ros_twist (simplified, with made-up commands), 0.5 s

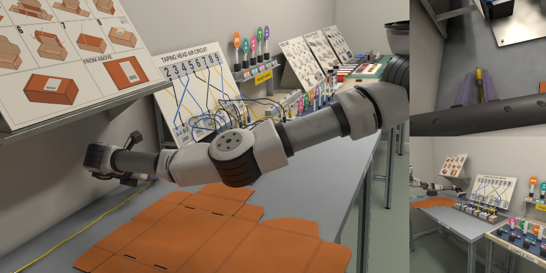R 897 2 24, 2 -83 -56, -100 -2 -1, 17. Base. Camera 219 797 458, 50 -81 -30, -86 -50 -9

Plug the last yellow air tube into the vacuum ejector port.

twist: {linear: {x: 0.001, y: -0.008, z: -0.014}, angular: {x: 0.01, y: 0.00, z: -0.02}}
gripper: {position: 0.000}
cmd_vel: {linear: {x: 0.000, y: 0.000}, angular: {z: 0.000}}
